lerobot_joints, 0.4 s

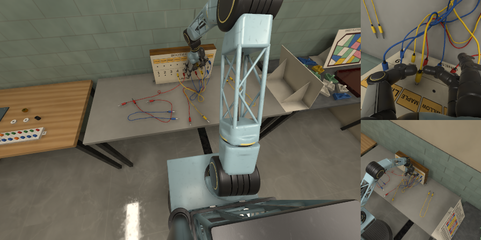R joints 5 36 9 92 -30 46 -80, 831 -63 159, 19 -27 -94, -17 94 -30, 12, tips 0 -20 157, 30 98 176, 0 15 160, -30 95 176. Torso joints 494. Base. Camera 8 193 781, 52 -8 -85, -14 -99 0
{"j1.pos": 5.3, "j2.pos": 35.9, "j3.pos": 8.9, "j4.pos": 91.7, "j5.pos": -30.2, "j6.pos": 46.0, "j7.pos": -80.2, "grip.pos": 8, "thumb_x.pos": 0.0, "thumb_y.pos": -20.4, "thumb_z.pos": 156.9, "index_x.pos": 30.3, "index_y.pos": 97.9, "index_z.pos": 175.5, "middle_x.pos": 0.0, "middle_y.pos": 14.6, "middle_z.pos": 159.9, "ring_x.pos": -30.3, "ring_y.pos": 95.0, "ring_z.pos": 176.4, "t1.pos": 494.4, "forward.pos": 0.0, "left.pos": 0.0, "turn_left.pos": 0.0}

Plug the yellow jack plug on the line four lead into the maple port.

{"j1.pos": 5.4, "j2.pos": 35.8, "j3.pos": 9.0, "j4.pos": 91.7, "j5.pos": -30.1, "j6.pos": 45.9, "j7.pos": -80.3, "grip.pos": 7, "thumb_x.pos": 0.0, "thumb_y.pos": -18.1, "thumb_z.pos": 158.0, "index_x.pos": 30.3, "index_y.pos": 124.9, "index_z.pos": 156.5, "middle_x.pos": 0.0, "middle_y.pos": 13.4, "middle_z.pos": 159.8, "ring_x.pos": -30.3, "ring_y.pos": 125.0, "ring_z.pos": 156.4, "t1.pos": 494.4, "forward.pos": 0.2, "left.pos": 0.0, "turn_left.pos": 0.0}
